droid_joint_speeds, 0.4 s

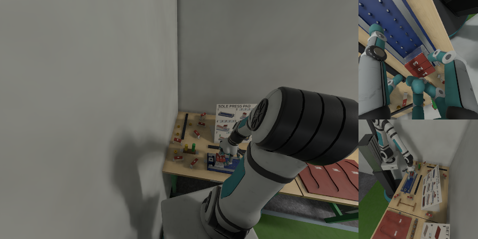R joints 39 3 139 11 41 -114, 337 -182 896, 5 12 -99, 40 91 13, 80, tips 0 -107 138, 45 -15 146, -9 -13 117, 13 -18 90, -45 -15 147. Torso joints 623. Base. Camera 21 167 1574, 71 -16 -69, -23 -97 0

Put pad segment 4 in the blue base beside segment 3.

[-0.18, 0.03, -0.17, -0.03, 0.11, 0.44, 0.49, 0.000, 0.000, 0.000, 0.000, 0.000, 0.000, 0.000, 0.000, 0.000, 0.000, 0.000, 0.000, 0.000, 0.000, 0.000, 0.000, 0.000, 0.000, 0.000]
